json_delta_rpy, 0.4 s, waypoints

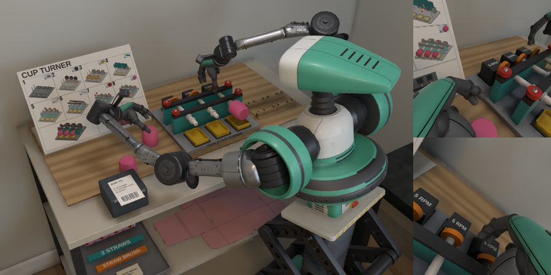R 622 -77 144, 0 0 -100, 98 -21 0, 72, tips 15 3 124, 24 90 126, 7 91 125, -10 40 66, -21 39 59. L 634 213 103, -42 -57 -71, -81 59 0, 79, tips 15 0 124, 24 -94 125, 6 -94 125, -10 -40 66, -21 -39 60. Base. Camera -505 975 1064, 58 -54 -61, -68 -73 -1

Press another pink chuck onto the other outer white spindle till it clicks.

{"right": {"position": {"x": 1.3, "y": 0.4, "z": -2.7}, "rotation": {"roll": 0.1, "pitch": -0.3, "yaw": 0.2}, "thumb": {"thumb_x": -0.6, "thumb_y": -0.1, "thumb_z": -0.3}, "index": {"index_x": 0.0, "index_y": -0.2, "index_z": 0.0}, "middle": {"middle_x": 0.0, "middle_y": -0.1, "middle_z": 0.0}, "ring": {"ring_x": 0.0, "ring_y": -0.1, "ring_z": -0.4}, "little": {"little_x": -0.5, "little_y": -0.1, "little_z": -0.7}}, "left": {"position": {"x": -0.2, "y": -0.2, "z": 0.4}, "thumb": {"thumb_x": -0.3, "thumb_y": -0.5, "thumb_z": 0.2}, "index": {"index_x": 0.1, "index_y": 0.5, "index_z": -0.1}, "middle": {"middle_x": 0.0, "middle_y": 0.1, "middle_z": 0.0}, "ring": {"ring_x": 0.0, "ring_y": 0.0, "ring_z": 0.1}, "little": {"little_x": 0.2, "little_y": 0.0, "little_z": 0.1}}}
